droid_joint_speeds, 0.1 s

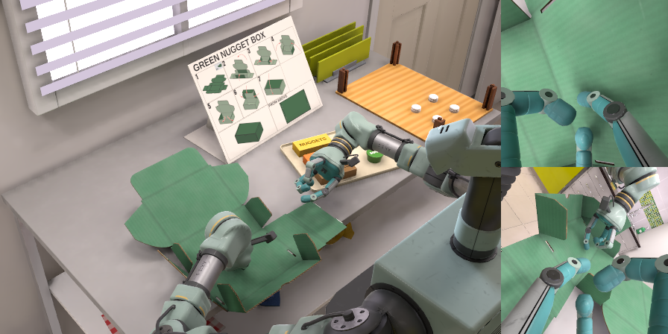R joints 52 35 -41 55 164 -117 13, 532 -181 110, -20 94 -29, 86 31 40, 10, tips 0 0 147, 17 10 109, -16 9 108. L joints 56 26 -68 100 74 -83 95, 554 25 16, 35 -36 -86, -94 -15 -32, 10, tips 0 -2 146, 17 -9 108, -16 -10 108. Torso joints 410. Base. Camera -269 710 1164, 58 -52 -63, -66 -75 0

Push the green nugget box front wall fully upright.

[0.00, 0.00, 0.00, 0.00, 0.00, 0.00, 0.00, 0.55, 0.000, -0.362, 0.020, 0.240, 0.140, 0.190, -0.230, 0.140, 0.190, 0.00, 0.00, 0.00, 0.00, 0.00, 0.00, 0.00, 0.84, 0.000, 0.000, 0.000, 0.000, 0.000, 0.000, 0.000, 0.000, 0.000, 0.000, 0.000, 0.000, 0.00]
